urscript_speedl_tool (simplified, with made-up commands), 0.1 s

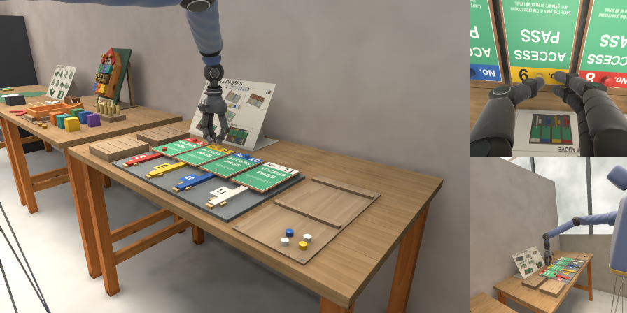R -81 389 1255, 0 100 0, -73 0 68, 15, tips 0 -19 176, 15 18 178, -15 18 178. Base. Camera 444, 0 35 94, 100 1 0

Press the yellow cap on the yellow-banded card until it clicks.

speedl(in_tool([0.002, 0.000, 0.031, 0.00, 0.00, 0.00]), a=5)
rq_move(228)
set_thumb([0.000, 0.000, 0.000])
set_index([0.000, 0.000, 0.000])
set_middle([0.000, 0.000, 0.000])
set_base([0.000, 0.000, 0.00])
